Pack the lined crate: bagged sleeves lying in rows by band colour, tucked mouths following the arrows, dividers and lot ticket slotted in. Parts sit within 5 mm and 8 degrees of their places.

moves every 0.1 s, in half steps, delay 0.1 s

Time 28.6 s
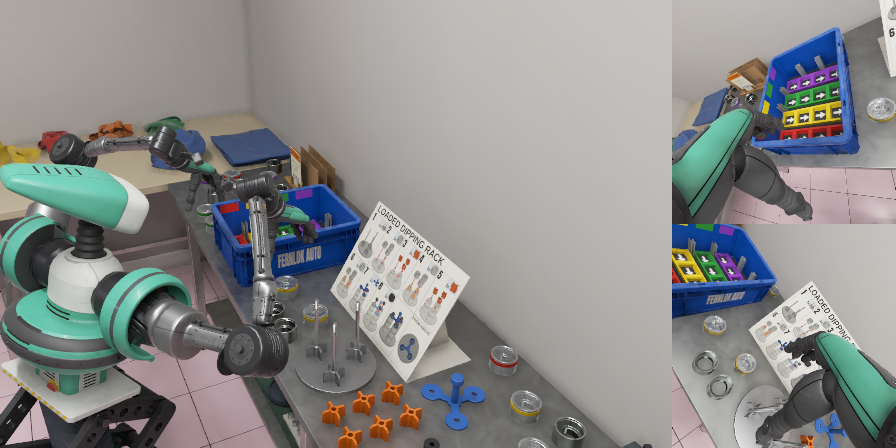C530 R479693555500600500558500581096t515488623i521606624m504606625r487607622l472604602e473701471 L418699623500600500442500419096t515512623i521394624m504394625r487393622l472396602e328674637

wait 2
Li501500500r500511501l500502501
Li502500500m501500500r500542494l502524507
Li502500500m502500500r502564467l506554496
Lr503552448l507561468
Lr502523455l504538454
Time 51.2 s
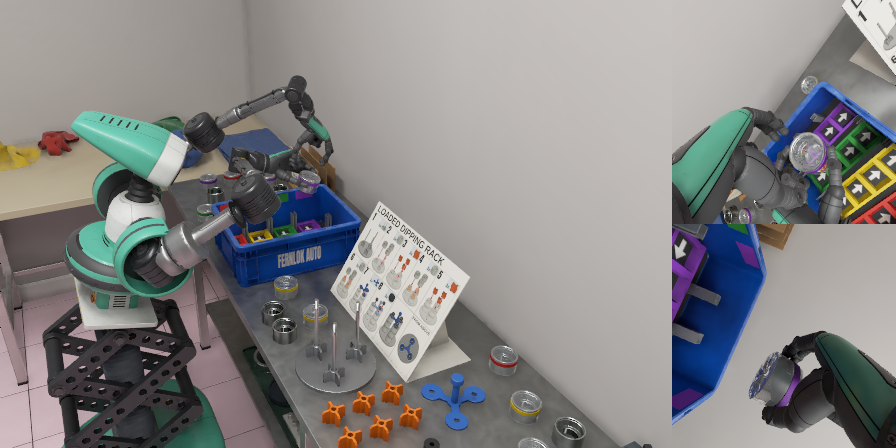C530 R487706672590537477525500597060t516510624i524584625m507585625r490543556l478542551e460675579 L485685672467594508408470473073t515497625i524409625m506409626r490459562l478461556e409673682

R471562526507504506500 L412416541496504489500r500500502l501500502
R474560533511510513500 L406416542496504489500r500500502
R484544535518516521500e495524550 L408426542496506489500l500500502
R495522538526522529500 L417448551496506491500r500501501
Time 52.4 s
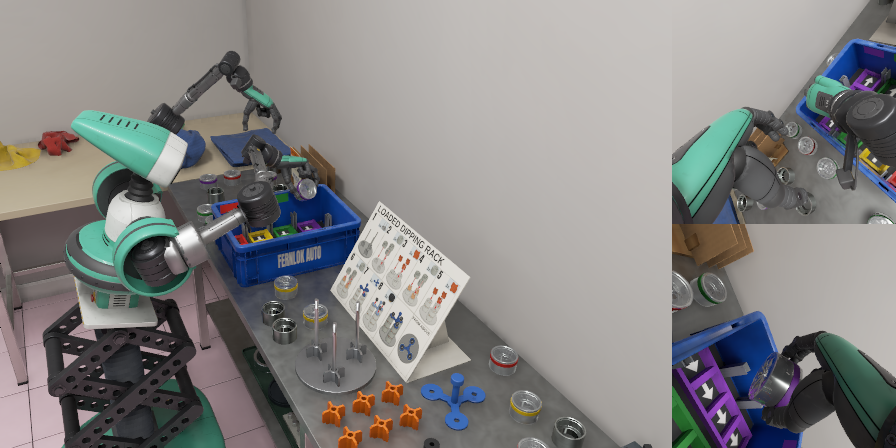C530 R484724696540590481572482567060t516509624i524584625m507585625r490543556l478542551e458693605 L443684717489599503402490484073t515497625i524409625m506409626r490460566l479461560e362686732

R509502533533526534500 L452572594497504493500
R508506527531526534500 L452572594497502493500
R508510518528524529500e499508504 L452572594499502494500
R506512510522520521500e501498494 L452572594499502496500
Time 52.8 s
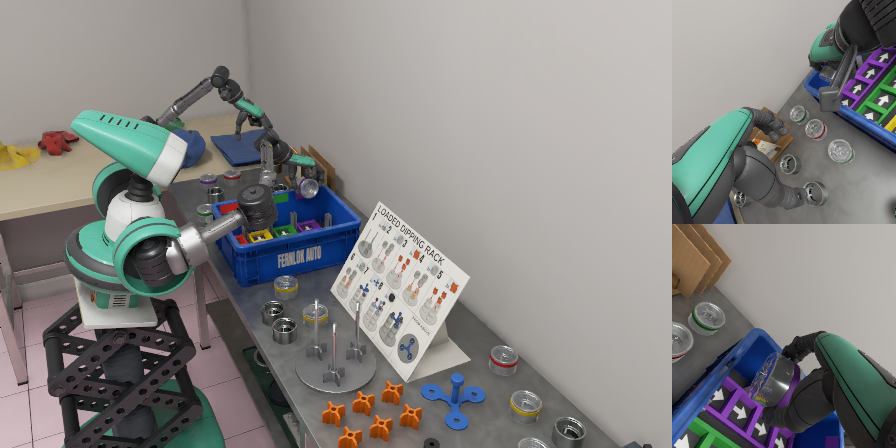C530 R485726702517598495586488550060t516509624i524584625m507585625r490543556l478542551e456695608 L435697735494600502401494486073t515497625i524409625m506409626r490460566l479461560e349696736

R505512503515512514500e506500493 L451572596
R502510500508506508500 L451572596498500498500
R500508500 L454574594
L454572594500500498500
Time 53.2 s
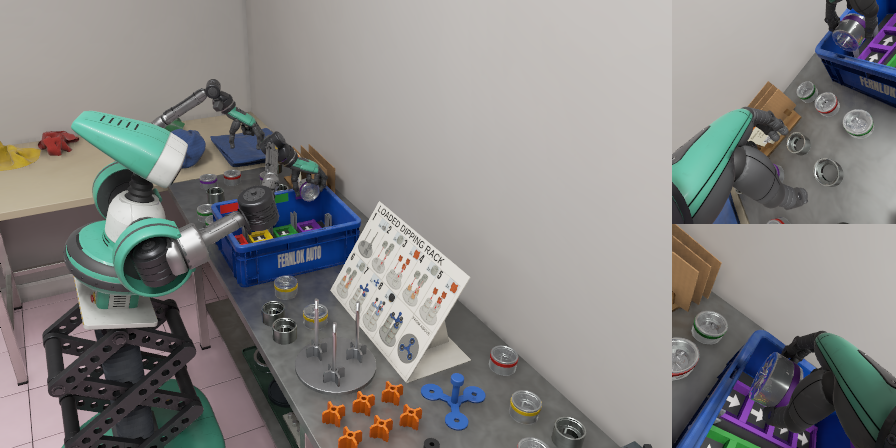C530 R486729703508600503591491542060t516509624i524584625m507585625r490543556l478542551e457696607 L426713755496600500401496487073t515497625i524409625m506409626r490460566l479461560e335705737

R498498498500500500500 L452572594500502498500
R498496498 L452572594501502496500
L452572594
L451574596500500498500
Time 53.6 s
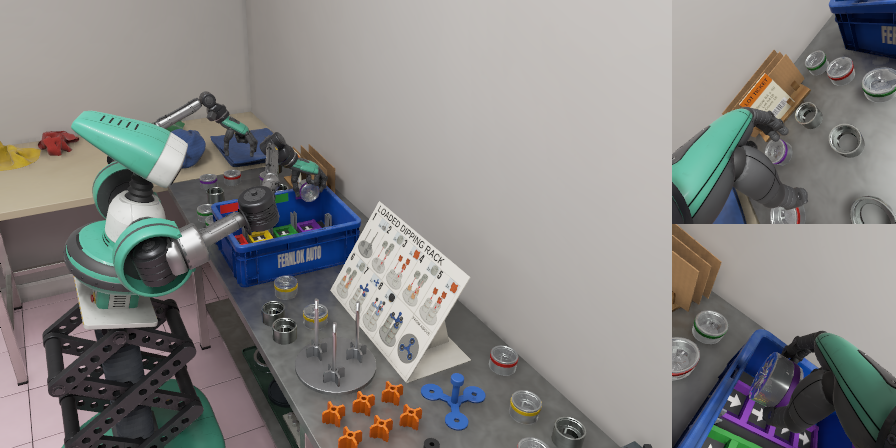C530 R486730703508600503591491541060t516509624i524584625m507585625r490543556l478542551e457696607 L417728775498600500401498488073t515497625i524409625m506409626r490460566l479461560e328710735

L454572592500500498500
L456570586500500498500
L460562575500500498500
L470550557
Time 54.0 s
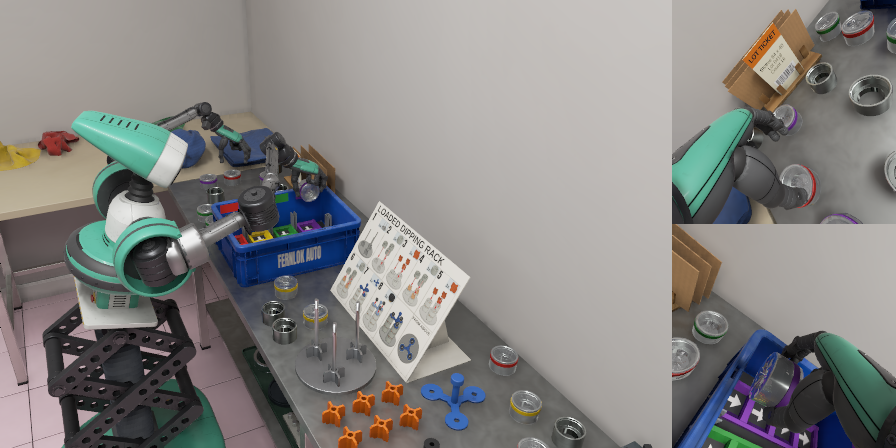C530 R486730703508600503591491542060t516509624i524584625m507585625r490543556l478542551e457696607 L408743794499600499401499488073t515497625i524409625m506409626r490460566l479461560e328711735

L482534535
L490518516
L497506503
hold
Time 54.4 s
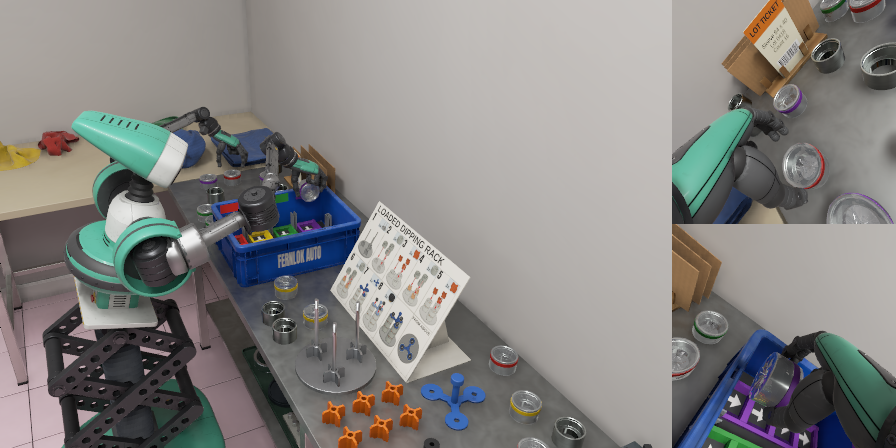C530 R486730703508600503591491542060t516509624i524584625m507585625r490543556l478542551e457696607 L405750801500600499401500488073t515497625i524409625m506409626r490460566l479461560e331712736

hold
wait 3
R500494498
L500496498
hold
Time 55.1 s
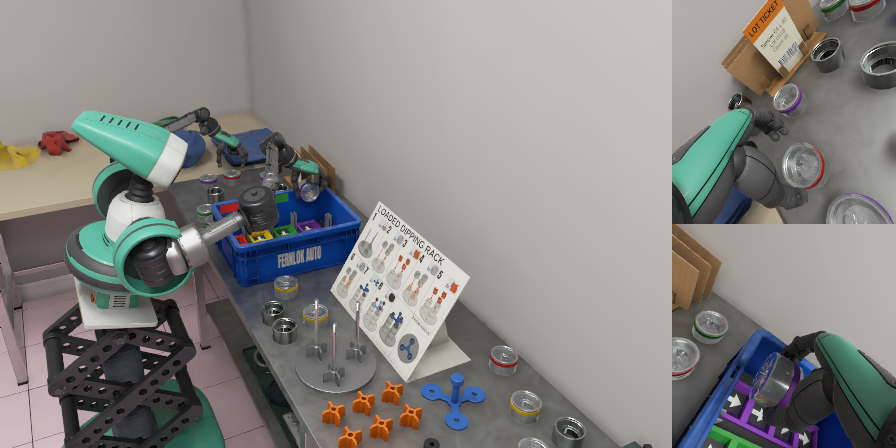C530 R486730703508600503591491542060t516509624i524584625m507585625r490543556l478542551e457696607 L405750801500600500401499488073t515497625i524409625m506409626r490460566l479461560e330712736

R498494500
hold
R498496500 L498500500
R498516498 L497514497
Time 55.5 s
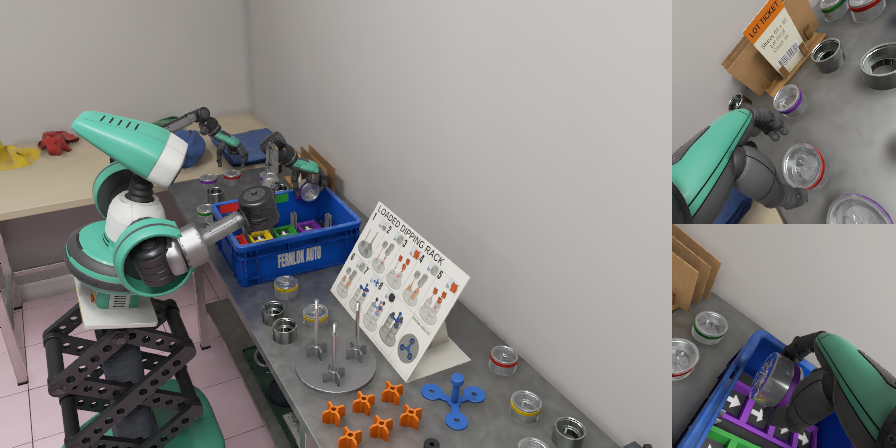C530 R486729703508600503591491542060t516509624i524584625m507585625r490543556l478542551e457696607 L405750801500600500401499488073t515497625i524409625m506409626r490460566l479461560e330712736

R498540498 L495532495
R500568500 L497542497500502498500
R500586502 L498542498
R494590507502498500500e506536501 L498530500
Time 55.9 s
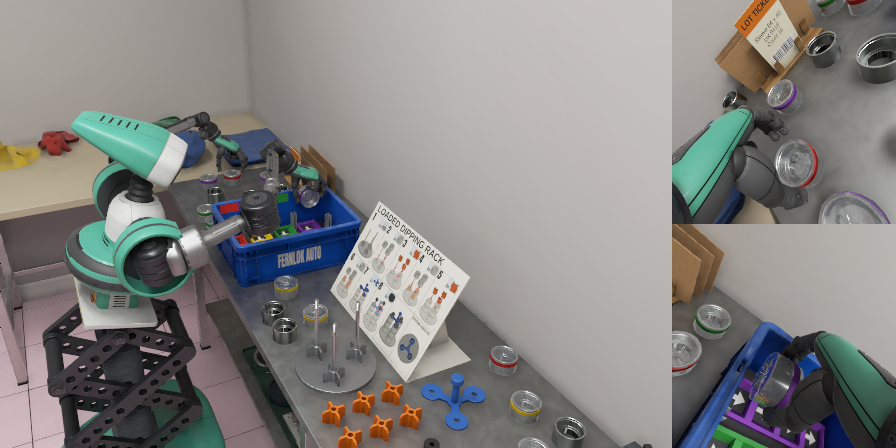C530 R486740703508600503591491541060t516509624i524584625m507585625r490543556l478542551e459703606 L405757801500600500401500489073t515497625i524409625m506409626r490460566l479461560e329713736

R491580510
R494554509
R496536501t501531494i499485498m499484497 L498500498i500503500m500502500
R498514500t500513499i499494500m500493499 Lt500496500i500506500m500505500
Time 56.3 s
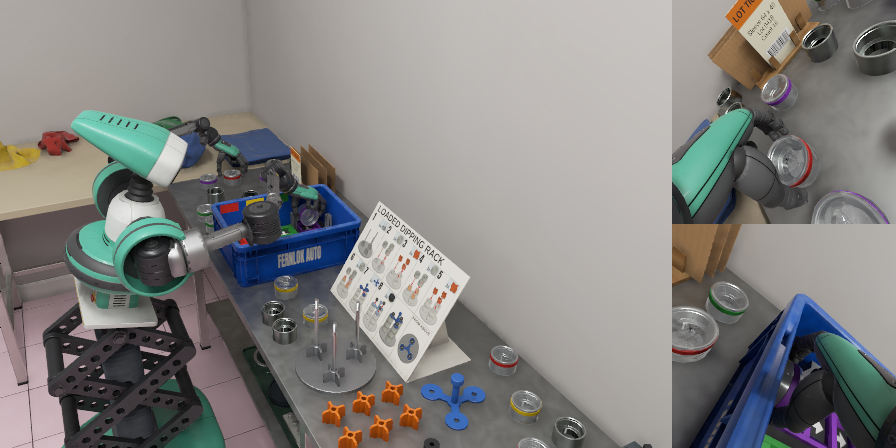C530 R485756705508600504590491542060t516509624i524584625m507585625r490543556l478542551e459708607 L405760801500600500401500489073t515497625i524409625m506409626r490460566l479461560e329713735

Rt500499500i500501500m500501500
Rt500499500 Li500506500m500505500
R498496498t500499500i500502500m500502500 Lt500497500i500501500m500500499
Rt500499500i500502500m500502500 Lt500497500m500499500
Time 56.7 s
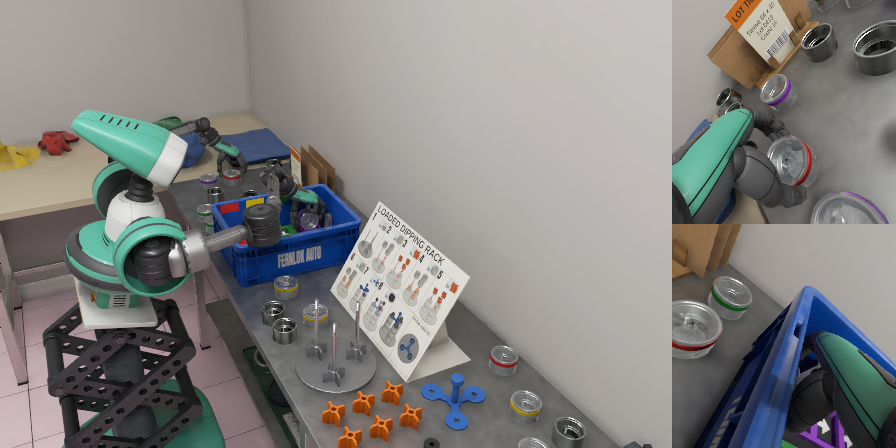C530 R485757705508600504590491542064t515507624i524586625m506586625r490543556l478542551e459709607 L405760800500600500401500489065t515494625i524414625m506413626r490460566l479461560e329713735

Rt500497500i500504500m500504500 Lt500497500
R500500500m500503500 Lt500496500
Rt500497500i500501500m500501500r500499502l500499501 Lt500495500i499504500m500504500
Rt500499500i500498500m500498500r500498506l501498505 Lt500488499i499508500m500507499r500500497l500500498
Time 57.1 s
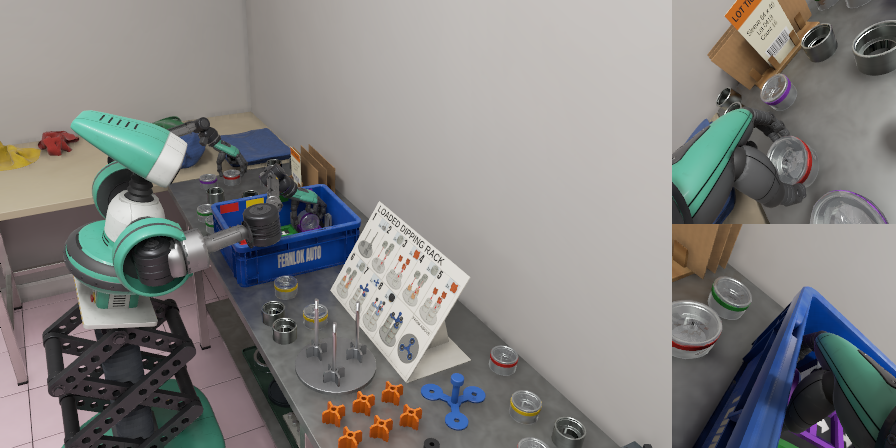C530 R485757705508600504590491542070t515505624i524590625m507590625r490543556l478542551e459709607 L404760800500600500401500489063t516492625i524414625m506412626r490460566l479461560e329713735

Rt500501500r500498504l500498504 Lt501482498i499511499m500510498l501500497
R500492500r500499507l501498506 L500490500i499510500r500500497
R498480498t500502500r500499505 L500478500t501480498i499512500m500510499r500500497l501499497
R498468498r500499505l501499504 L508454500r500500497
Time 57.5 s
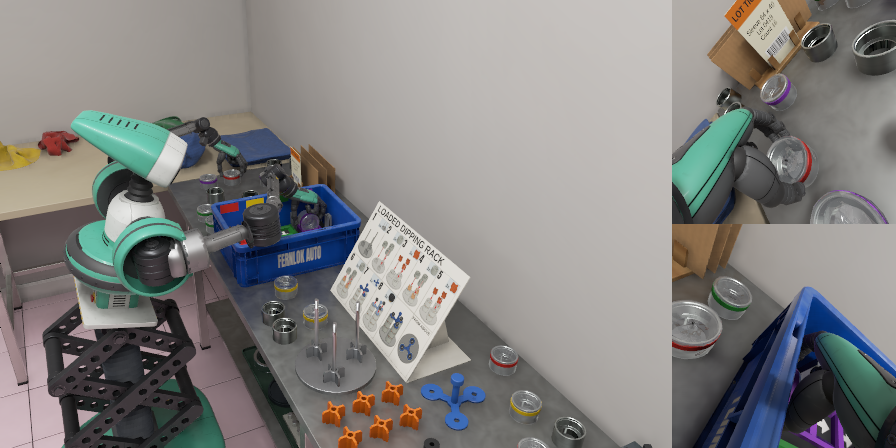C530 R485756705508600504590491542068t515505624i524588625m506588625r490541563l478539557e459708607 L404759801500600500401500489060t516490624i524416625m506415625r490460563l479461557e329713735

R498462498t500499500i500502500m500502500r500500502 L517428498502498500500i499511499r500500497l500500498
R498466498t500497500i500504500m500504500 L531402497r500500497l500500498
R498474498 L542388497500500502500
L552384496499500504500r500499498l500499498
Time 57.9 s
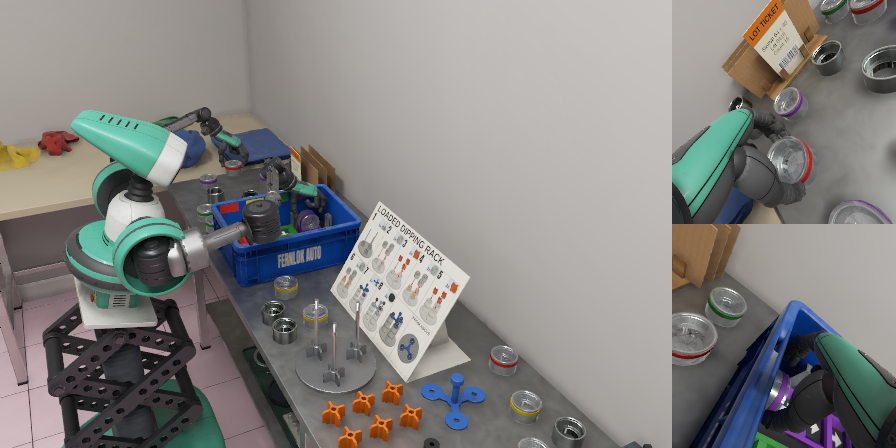C530 R485749705508600504590491542071t515504624i524590625m507590625r490540566l479539559e459705607 L409744800500600500401500488060t516490625i524417626m506415626r490460559l479460554e335711737

R500494498 L558386491
L562400473502498502500
L564418453r499499498l500499498e535468500
L568440429
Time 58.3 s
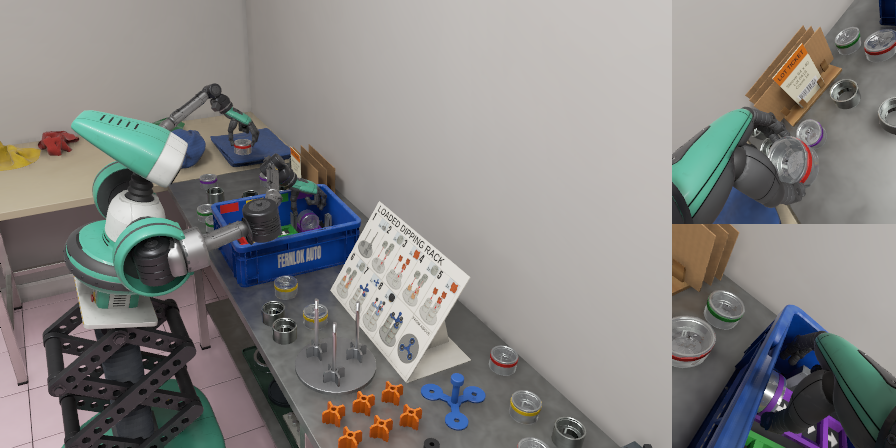C530 R485748705508600504590491542074t515503624i524591625m507591625r490540566l479539559e459705607 L419725798498600500401498488060t516490625i524417625m506415626r491459558l479459552e347706738

L570458411
L572470400r500498499
L571474397
L571474395
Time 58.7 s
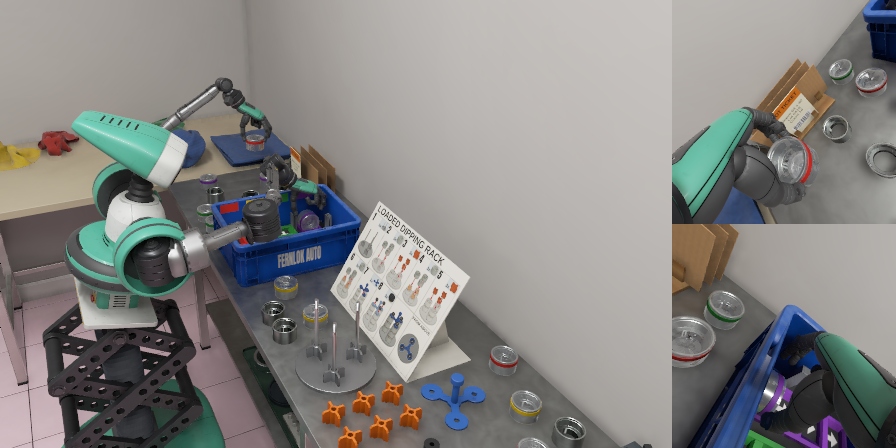C530 R485748705508600504590491542074t515503624i524591625m507591625r490540566l479539559e459705607 L433715781497600501401498488060t516490625i524417625m506415626r490458556l478459551e349703738

L574474394e527486498
R495490493497498497500 L574472394e534482495
R489474483494494492500 L572472393e540480495
R479450468487490485500e506464481 L571474395e551482491
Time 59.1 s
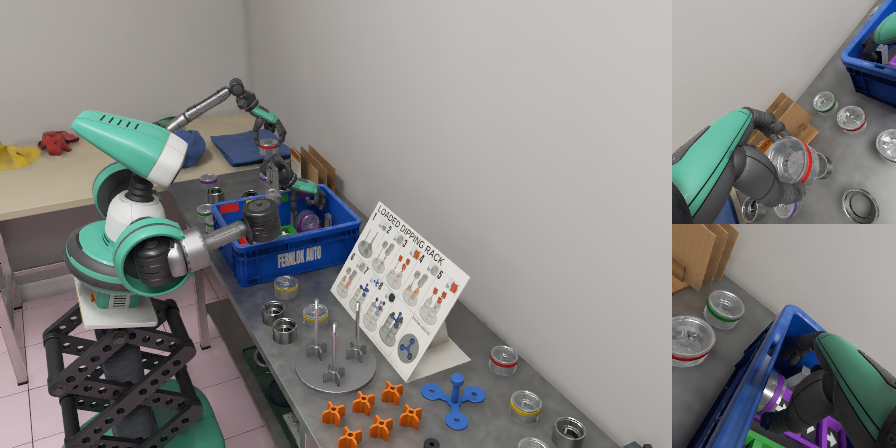C530 R485747704509600502590491543074t515503624i524591625m507591625r490540566l479539559e459704606 L450710756497600501401498488060t516490625i524417625m506415626r490457556l478459551e356700737

R469430456482484479500e506446475 L573472396e558478489
R464412444477480474500e503436468 L572472393e563476484
R459402437474478471500e500432465 L572472393e564474480
R454404434470476470500e494434466 L571472395e568472473
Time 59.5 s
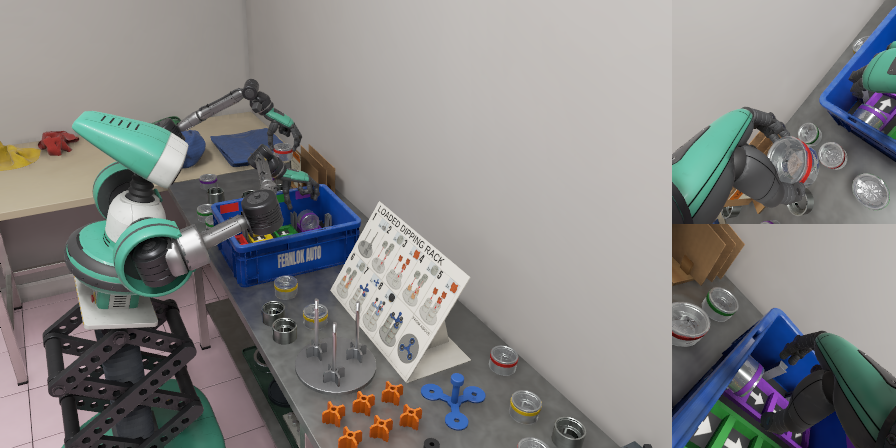C530 R480734696522597493583485553074t515503624i524591625m507591625r490540566l479539559e460695602 L463706737497600501401497488060t516490625i524417625m506415626r490457556l478459551e366697735

R453414438470476469500e491438469 L571474395e572472465
R451434448468474468500e487446476 L571474395e573472457
R447460455466474468500e485456486 L571474395e573472449
R447482463467474466500e483464494 L565476396502500502500e573468441
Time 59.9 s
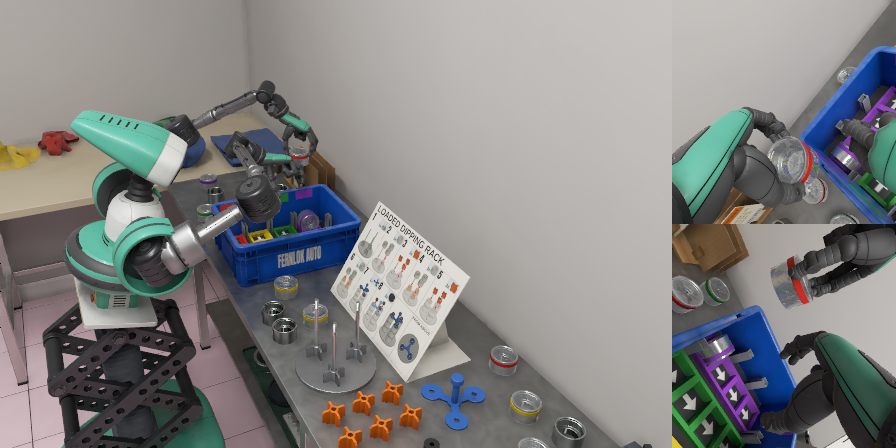C530 R469716682548585478566481573074t515503624i524591625m507591625r490540566l479539559e458680594 L480701712497600500401497488060t516490625i524417625m506415626r490457556l478459551e385689724

R449496470467472464500e482468498 L556480392503496507500e571468432
R469494474467472466500 L538490388507492516500e574466421
R498480475467472466500 L521498384510488527500e571466406
R533462473469474466500 L505506390511486533500e565466398
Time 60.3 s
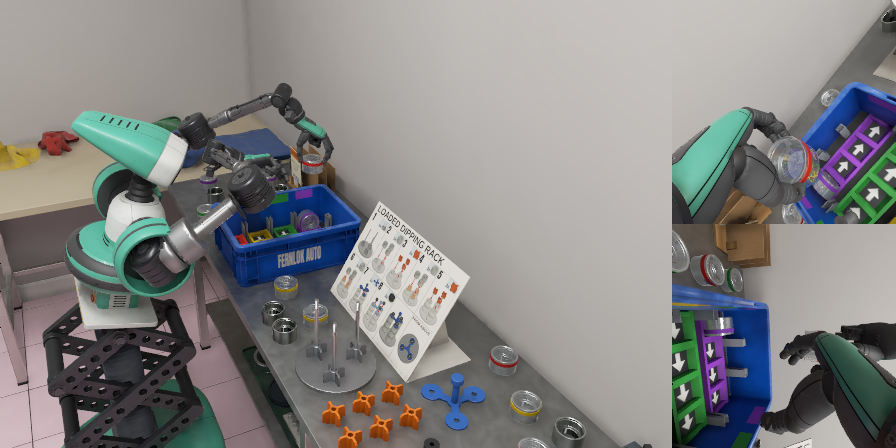C530 R462714677570566472548486587074t515503624i524591625m507591625r490540566l479539559e455675594 L489698692491600502402491485060t516490625i524417625m506415626r490457556l478459551e397684713

R560448473471476467500 L496510403511486533500
R564448480475480474500 L493506431510488527500
R551458485482484481500 L493504457506492518500
R530474493489490487500 L494500482
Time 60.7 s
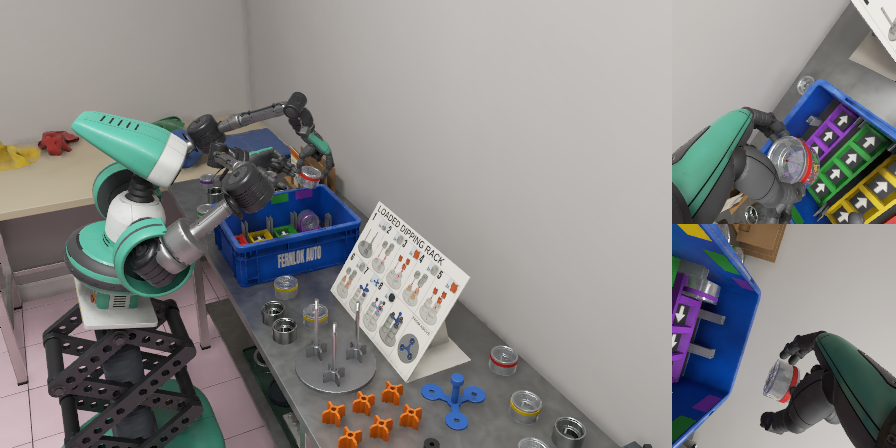C530 R474703671588541475528498596074t515503624i524591625m507591625r490540566l479539559e456670582 L488700671466594509409470473060t516490625i524417625m506415626r490457556l478459551e409679691

R513488497 L495498495
R502496500498498498500 L498496500500500500500
hold
hold
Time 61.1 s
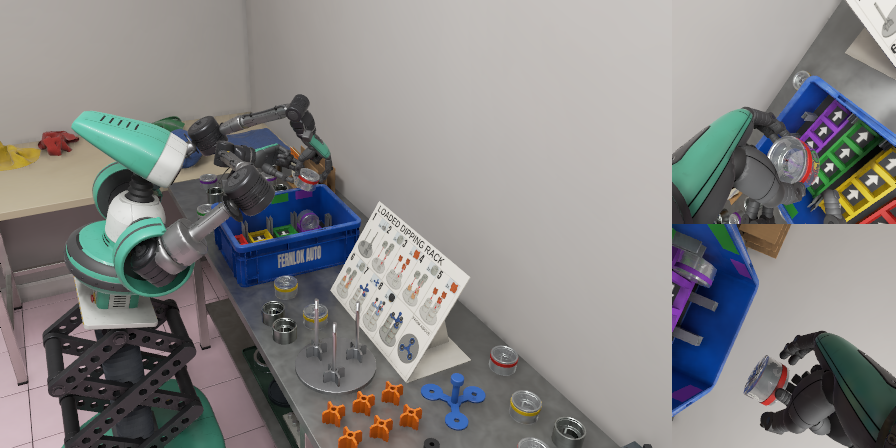C530 R477700670590537477525500597074t515503624i524591625m507591625r490540566l479539559e456670580 L487701670465593509409468472060t516490625i524417625m506415626r490457556l478459551e409679690

hold
hold
hold
R498500500 L498498502
R498502500 Lt499480498
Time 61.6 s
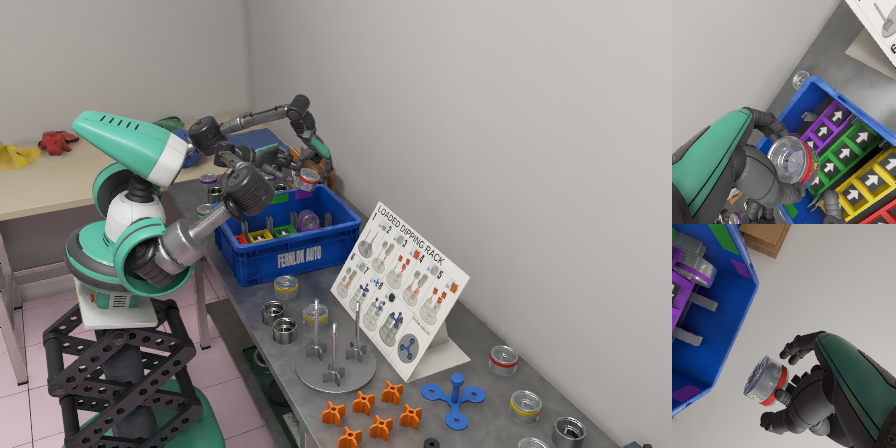C530 R477700670590537477525500597074t515503624i524591625m507591625r490540566l479539559e456670580 L487700670465593509409468472060t516490625i524417625m506415626r490457556l478459551e409679690

hold
hold
hold
R509502504
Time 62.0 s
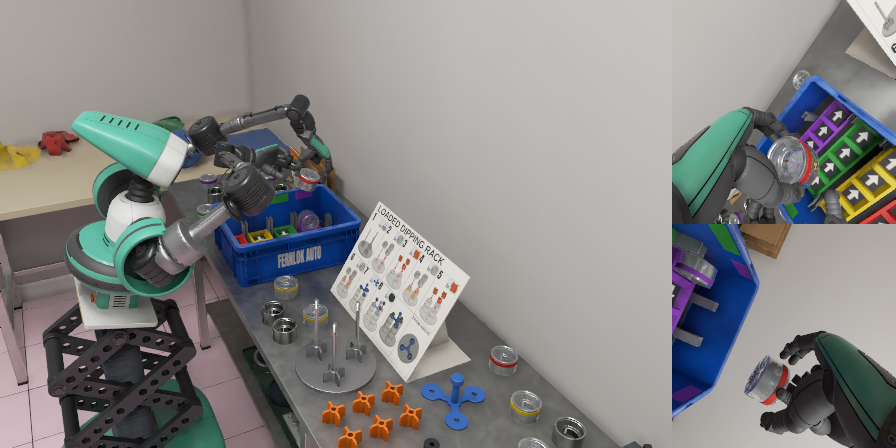C530 R477701670590537477525500597074t515503624i524591625m507591625r490540566l479539559e456670580 L487701670465593509409468472059t514490625i524417625m506415626r490457556l478459551e409679690

R521508507
R535514508 Lt502480498
R542516506
R534512502e506506493
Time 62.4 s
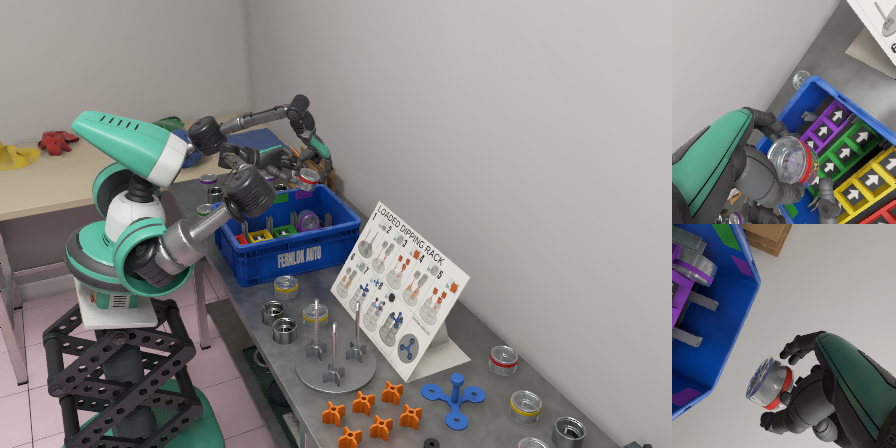C530 R481702672590537477525500597074t515503624i524591625m507591625r490540566l479539559e458672580 L487701670465593509409468472059t514490625i524417625m506415626r490457556l478459551e409679690

R519508498
R507500495 L498496500
hold
hold
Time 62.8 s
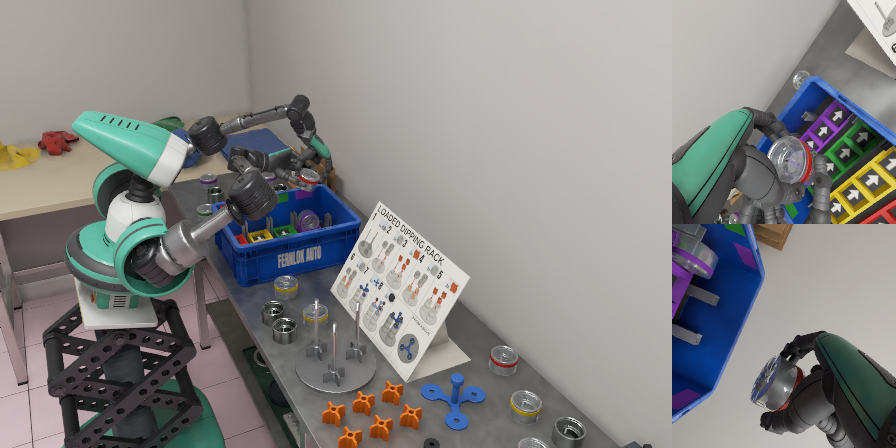C530 R486704671590537477525500597074t515503624i524591625m507591625r490540566l479539559e458673579 L487701670465593509409468472060t515490625i524416625m506415626r490457556l478459551e409679690

Rt500503500i500497500m500497500
Rt500506500i500495500m500495500
Rm500495500
Rt499505500i500495500m500495500
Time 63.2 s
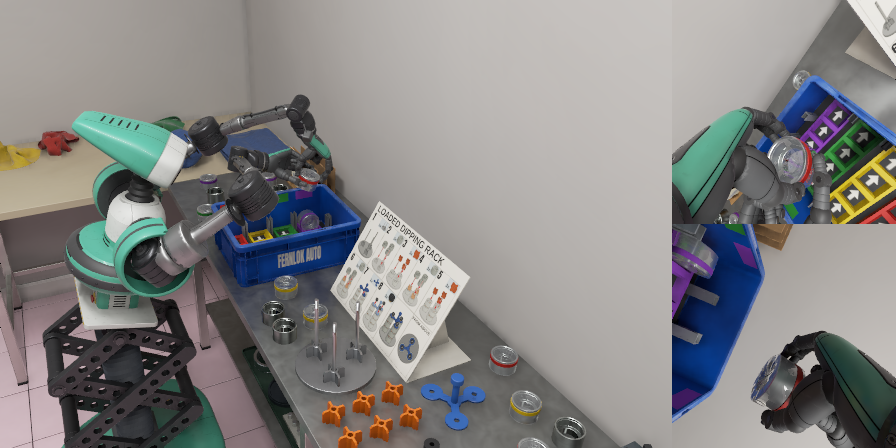C530 R486704671590537477525500597066t516507624i524587625m506587625r490540566l479539559e458673579 L487701670465593509409468472059t515490625i524416625m506415626r490457556l478459551e409679690

Rt499500500i500495500m500495500
Ri500495500m500495500
Rt500508500i499498500m500497500
Rt501523499i499493500m500492499r500500498l500501498
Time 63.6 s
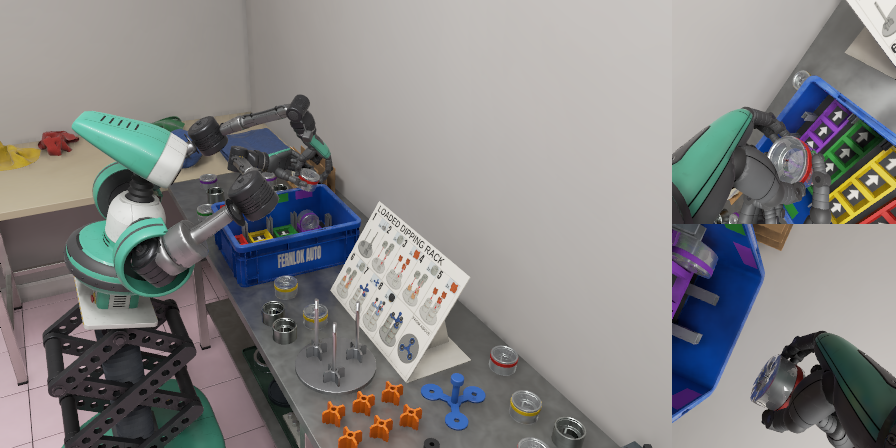C530 R486704671590537477525500597063t515506624i524584625m507584625r490540566l479539559e459673579 L487701670465593509409468472060t516490625i524416625m506415626r490457556l478459551e409679690

Rt502535494i499486499m499487497r500500497l501500497
Rt503537493i499483498m499484496l501501497
Rt502536492i499482498m499482496r500500497l501501497
Rr500500497
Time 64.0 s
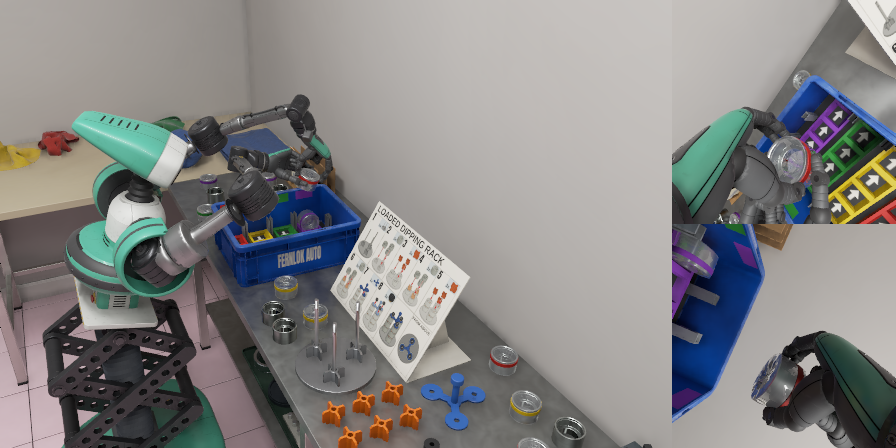C530 R486704671590537477525500597060t516510625i524584625m506584625r490540563l479539556e459673579 L487701671465593509409468472059t515490625i524416625m506415626r490457556l478459551e409679690

Rl500500498
Rr500500497l500500498
hold
Rm500482496r500501497l500501498 L498498500t500485499i499508500m500507499
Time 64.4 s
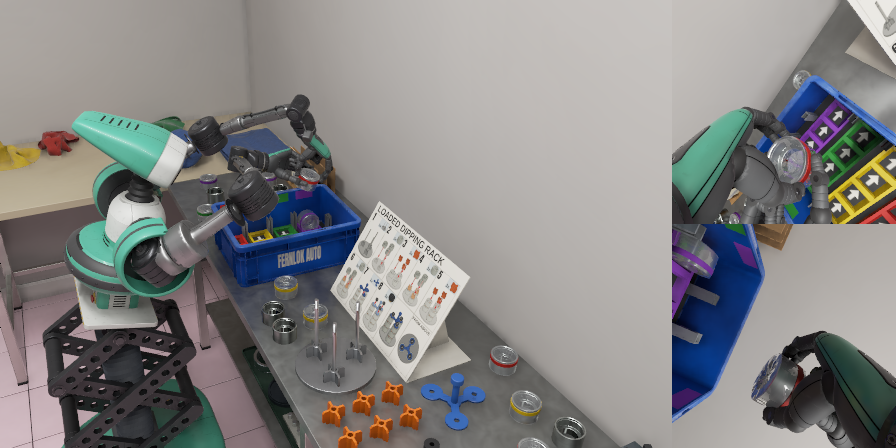C530 R486704671590537477525500597060t515510624i524584625m506584625r490540559l479540553e459673579 L487701670465593509409468472059t515490625i524416625m506415626r490457556l478459551e409679690

Lt500495500i500503500m500503500
Lt500501500i500499500m500499500
Rr500501498l500501499 Lt500501500i500499500m500499500
R500498500 Lt500502500i500498500m500498500
Lt500502500i500498500m500498500
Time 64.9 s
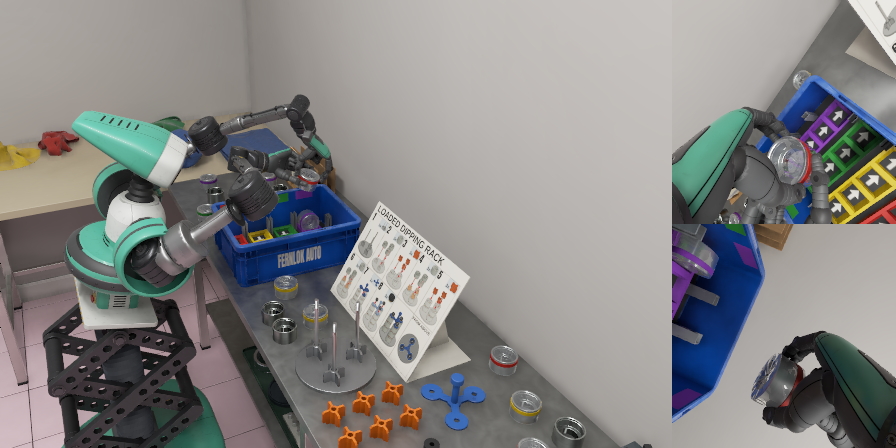C530 R486704671590537477525500597060t516510624i524584625m507584625r490542557l478541552e459673579 L487701671465593509409468472063t515492625i524415626m506413626r490457556l478459551e409679690

Lt500504500i500496500m500496500
Lt500503500i500497500
Lm500499500r500501502l500501501
L500492498r500503503l500502505
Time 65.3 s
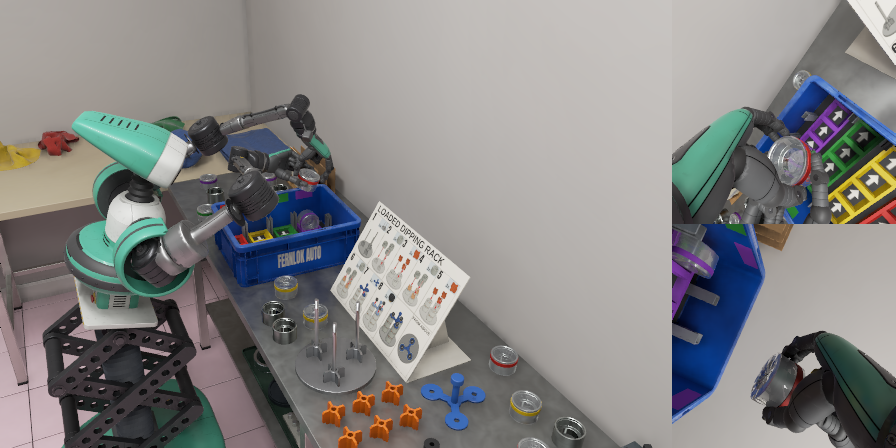C530 R487705671590537477525500597060t516510624i524584625m507584625r490542556l478542551e459673579 L487701671465593509409468472070t515495625i524411626m506410626r490457556l478459551e409679690

R496498499 L505486497i499500500r500502506l500501504
R489506495 L507480497r500501504l500501503
R479518491 L507480497t500502500i500498500m500499500l501501504
R464538486501502504500 L502484502i500498500r500500502l501501504
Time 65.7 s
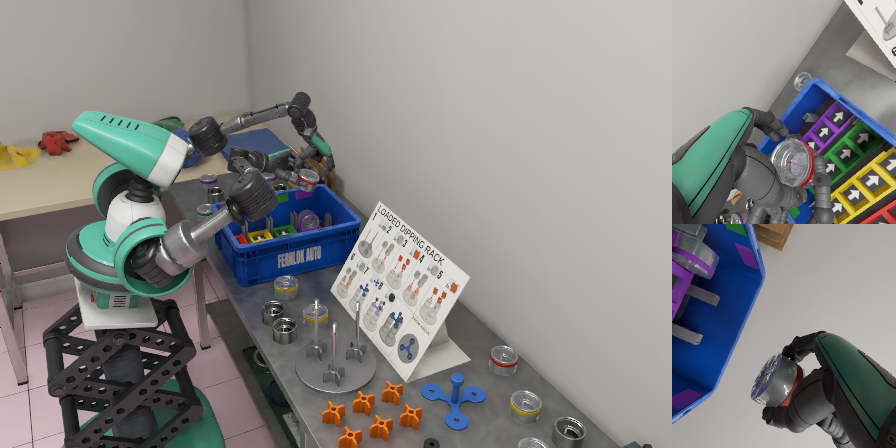C530 R485706671590537477525500597060t516510624i524584625m507584625r490542556l478542551e459673579 L488698670465593509409468472071t515496625i524411626m506410626r490460561l478460555e410678686

R454556479504506509500 L497494512r500500502l501500504
R448570476507512516500e506516518 L488506534r500500502
R451574474511520523500e507522524 L481516557r500500502
R458566476513528532500e509526523 L470526585r500500502
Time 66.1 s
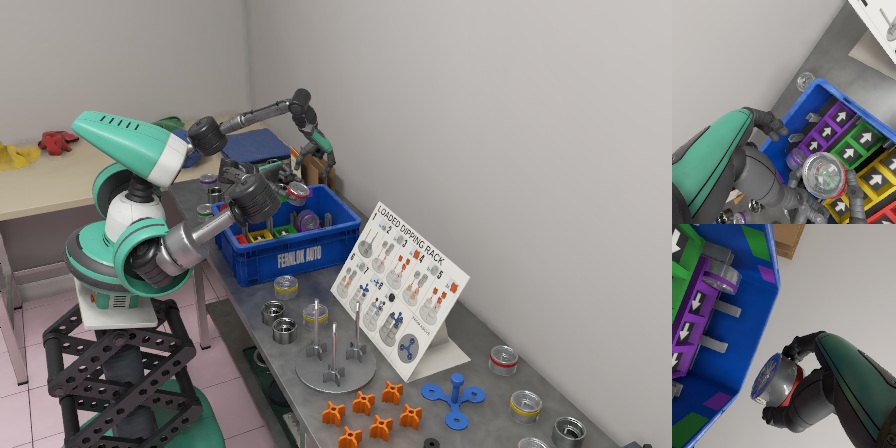C530 R476719666585545473531499595060t516510624i524584625m507584625r490542556l478542551e460677582 L487697675465593509409468472073t515497625i524409626m506409626r490460564l479461559e408678692

R464556479516532539500e510530521 L466534605r500500502
R468538480517534541500 L461536614
R465528482517534541500 L459536616e449524581
R465518482518534539500 L459534616e445522571
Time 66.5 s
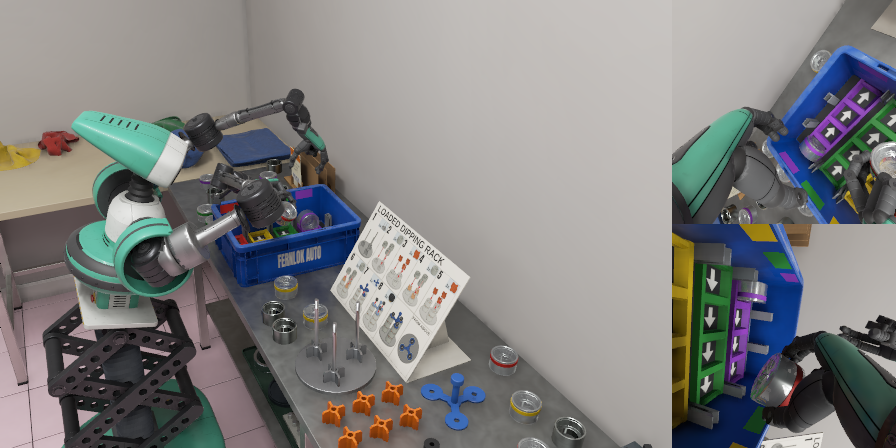C530 R468730662566566464549498587060t516510624i524584625m507584625r490542556l478542551e462682584 L482704694465593509409468472074t515498625i524409626m506409626r490460566l479461560e402682706

R465516482518534539500 L459536614500498498500e444526565
R466516480517534541500e510516490 L455538615499494494500e436532565
R466516480517534541500e506502483 L451538614499490487500e426534565
R464518479517534541500e509506479 L448544611498486481500e414542562
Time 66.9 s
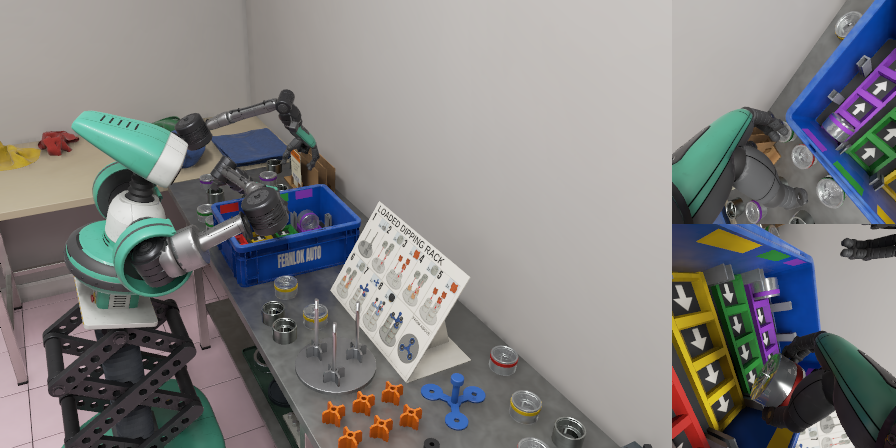C530 R460735659535586462569505573060t516510624i524584625m507584625r490542556l478542551e465687584 L474711718467594508409470471074t515498625i524409626m506409626r490460566l479461560e389687721

R465516482519534541500e514518475 L446542609500482475500e403542558
R466518480517534541500 L444544608498478473500e397546548
R466520478518534539500 L444544608498478471500e397546538
R468522480516532537500 L444546608498480473500e403544527
